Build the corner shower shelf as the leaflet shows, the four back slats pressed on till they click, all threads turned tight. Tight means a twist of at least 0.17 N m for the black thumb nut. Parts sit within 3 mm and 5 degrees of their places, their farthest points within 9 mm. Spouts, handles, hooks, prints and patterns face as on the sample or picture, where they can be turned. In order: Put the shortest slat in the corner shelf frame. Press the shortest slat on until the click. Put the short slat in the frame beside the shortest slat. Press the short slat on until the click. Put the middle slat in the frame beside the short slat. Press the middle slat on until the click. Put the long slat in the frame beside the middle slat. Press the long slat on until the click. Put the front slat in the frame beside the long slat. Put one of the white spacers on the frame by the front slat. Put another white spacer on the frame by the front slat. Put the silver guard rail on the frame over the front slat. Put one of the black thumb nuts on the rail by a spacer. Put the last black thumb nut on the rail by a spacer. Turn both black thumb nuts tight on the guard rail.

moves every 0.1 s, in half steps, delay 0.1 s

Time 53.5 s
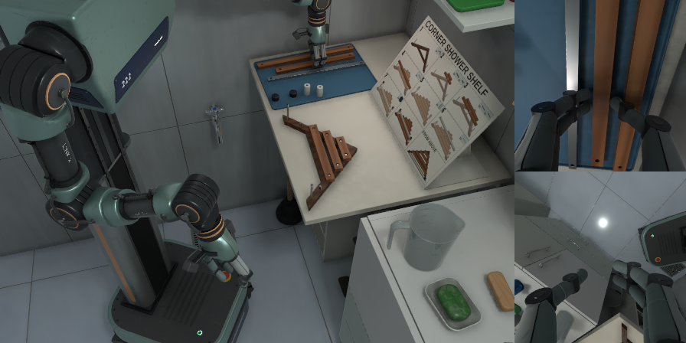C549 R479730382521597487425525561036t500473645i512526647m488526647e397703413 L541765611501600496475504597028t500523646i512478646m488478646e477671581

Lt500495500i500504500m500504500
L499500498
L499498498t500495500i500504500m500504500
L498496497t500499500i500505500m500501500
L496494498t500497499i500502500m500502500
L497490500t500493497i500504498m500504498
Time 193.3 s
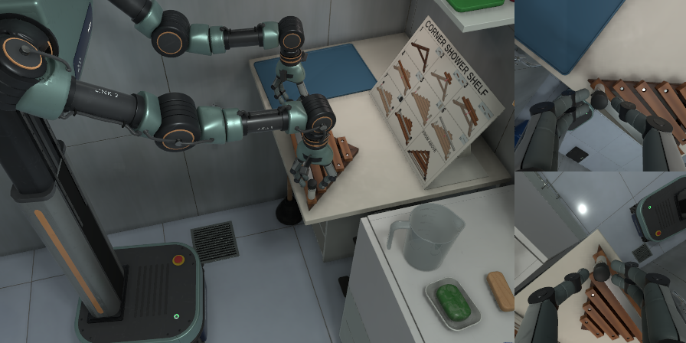C549 R527748460500600500407500537031t500475646i512523647m488524647e451673441 L516748540500600500580500440031t500524645i512477646m488477646e436684537

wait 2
R497498500t500509500i500491500m500491500 Lt500492500i500508500m500508500
R497500500500502500500t500504499i500497499m500497499 L499500498t500488500i500512500m500511500
Rt500513496i500489497m500489497 L499500498500502500500m500511500
R496498498500504500500t500505500i500494500m500494500 Lt500494497i500505498m500505498
R496498498500506500500t500499500i500501500m500501500 L497498500499506498500t500484491i500513494m500513494
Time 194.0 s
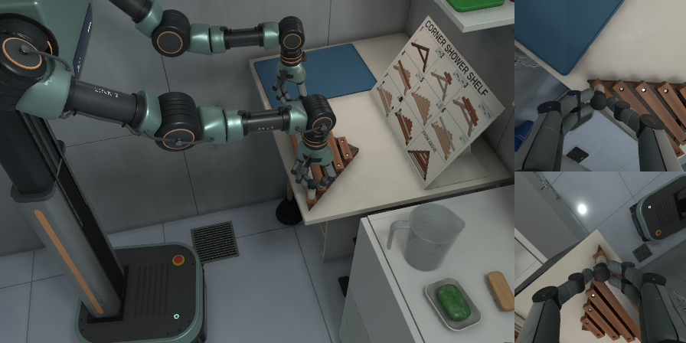C549 R527748460499600500408500539017t500482645i512517646m488517646e451673441 L516748540500600500579500439017t500517646i512483648m488483647e436683537

R496496498500512500500t500510496i500493497m500492497 L497498500499514498500t500474485i500521490m500520490
R496500498500538500500t500522489i500484493m500483493 L497498500502538499500t500473485i500521490m500521490
R496500498500558500500t500529484i500478490m500477490 L497498500502558499500i500521490
R496498498500546497500t500527486 L496498498500546500500t500473486i500523490m500521491
Rt500526486i500479491m500476490
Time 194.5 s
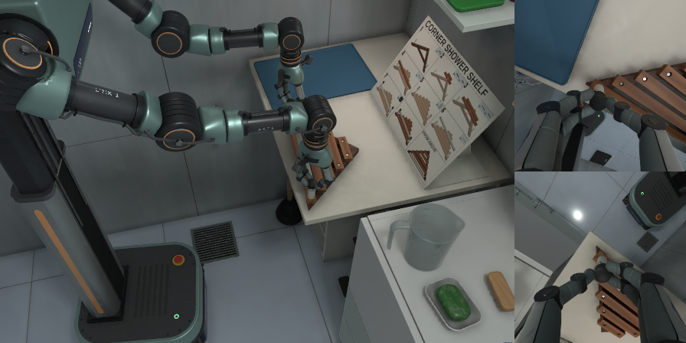C549 R527748460500600500425500566014t500485644i512515645m488517646e451674441 L516749540500600500556500417013t500515644i512484646m488487645e436684537

R496496498500504500500m500476489 L494496499500504500500t500473485i500524489m500518492
hold
hold
L497496500
hold
R497496500500518500500 L497496500500516500500
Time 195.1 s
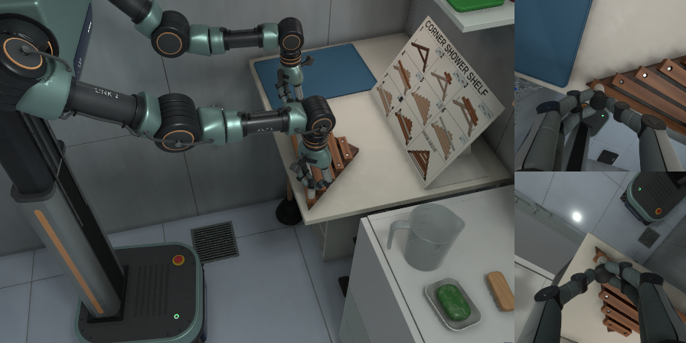C549 R527749460500600500425500567013t500485644i512514645m488517646e451674441 L516749540500600500555500417013t500515644i512484646m488487645e436684537

R496498498500548500500 L496498498500540500500
R496498498500554500500 L496498498500544500500
R496496498500530500500i500483492m500475488
Li500526488m500514494
R497498500
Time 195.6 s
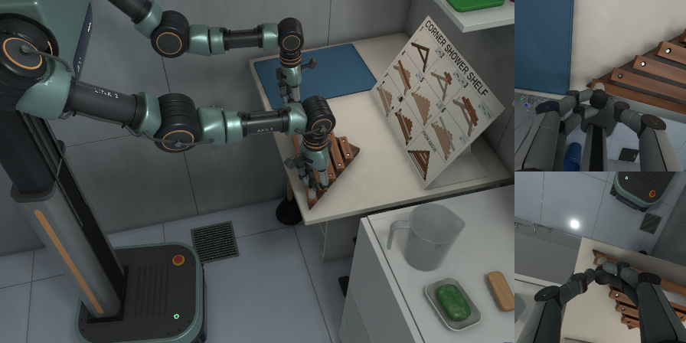C549 R527749460499600500447500585012t500485644i512511645m488518646e451674440 L516749540500600501535500406011t500515644i512483646m488491644e436684537

hold
Ri500486493m500474488
L497496500
Rt500513494i500493497m500486495 Lt500486494i500514495m500506497
Rt500500501i500499500m500499500 Lt500501500i500501500m500501500
Rt500499500i500501500m500501500 Lt500501500i500499500m500499500
Rt500498500i500503500m500502500 Lt500502500i500498500m500498500
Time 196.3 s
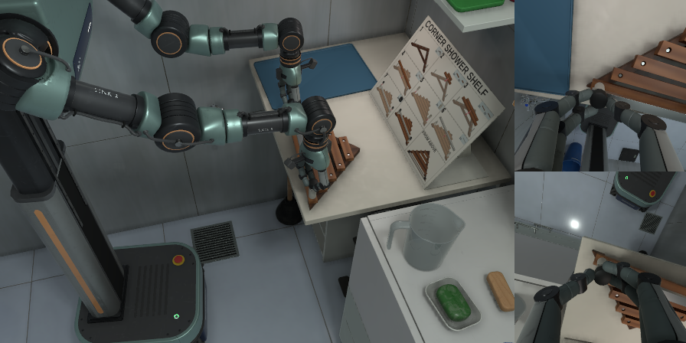C549 R527749460499600500447500585015t500483645i512512645m488520646e451673440 L516749540500600500535500406015t500517644i512481646m488489645e436684537

R497498500500502500500t500497499i500504500m500503500 Lt500503500i500497500m500497500
Rt500492500i500513501m500508500 Lt500508500i500492500m500488500
Rt500480501i500525501m500518500 Lt500518501i500482500m500476501
Rt500481501i500526500 Lt500518501i500483500m500473501
Rt500486501i500516500m500511500 Lt500514501i500488500m500482501
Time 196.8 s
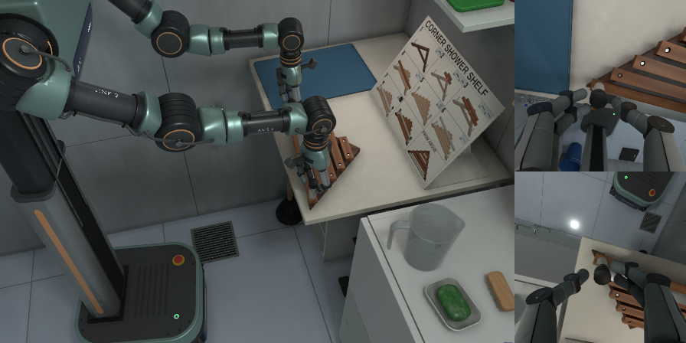C549 R527749460499600500448500585048t500467645i512532646m488534646e451673440 L516749539500600500535500406047t500532645i512467647m488470646e436684537

Ri500506500 Li500495500m500492500
Lm500499500
Rt500499500
R496492498 L497494500
R496486498 L497486500
R494470499 L494468499
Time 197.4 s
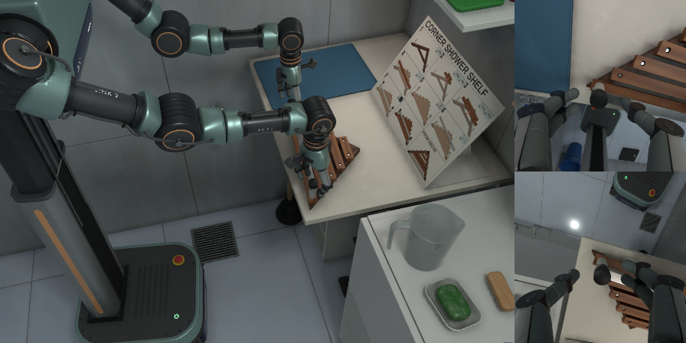C549 R527748460499600500448500585059t500461645i512538646m488538646e451674440 L516748540500600500535500406060t500539646i512462647m488462646e436684537

R496452501 L490448497500502500500
R496434501 L480432497
R496422498 L469422498
R496426498 L464430499
R497442500 L469446498
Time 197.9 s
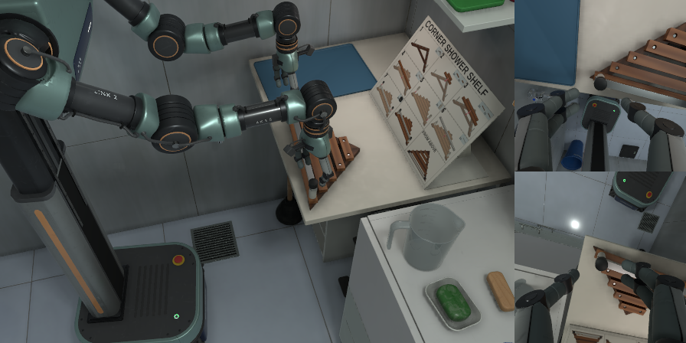C549 R527733459500600500448500585059t500461645i512538646m488538646e448675442 L511733539501600500534500406060t500539646i512462647m488462646e431687536

R497466500 L480468497
L492486499
hold
hold
R497498500
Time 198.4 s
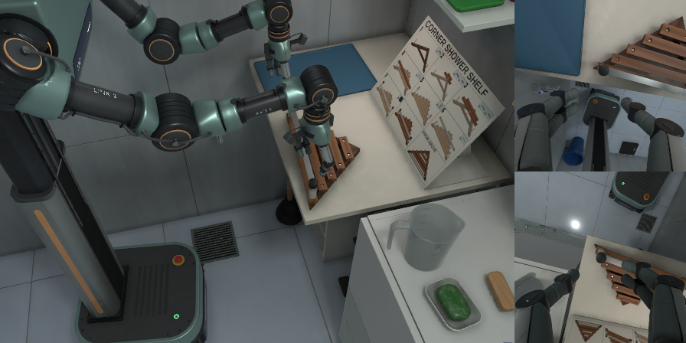C549 R527727460499600500447500585059t500461645i512538646m488538646e449675442 L508727539500600500534500406060t500539646i512462647m488462646e430688535

hold
hold
hold
hold
hold
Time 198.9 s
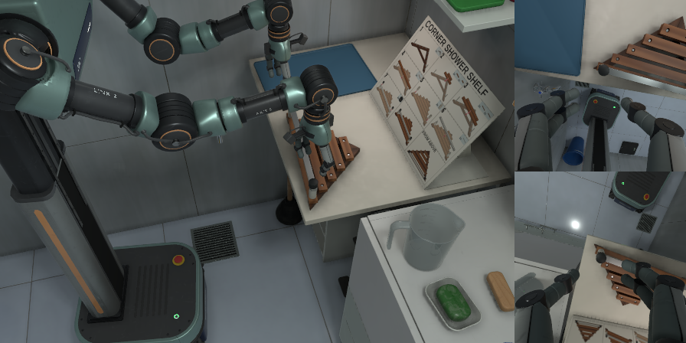C549 R527727460499600500448500585059t500461645i512538646m488538646e449675442 L508727539500600500534500406060t500539646i512462647m488462646e430688535

hold
hold
hold
hold
hold
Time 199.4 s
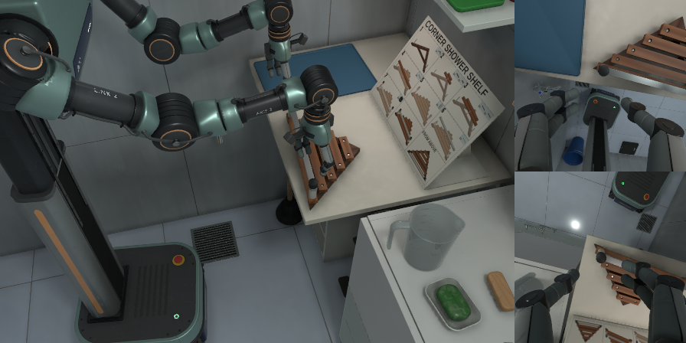C549 R527727460499600500448500585059t500461645i512538646m488538646e449675442 L508727539500600500534500406060t500539646i512462647m488462646e430688535

done
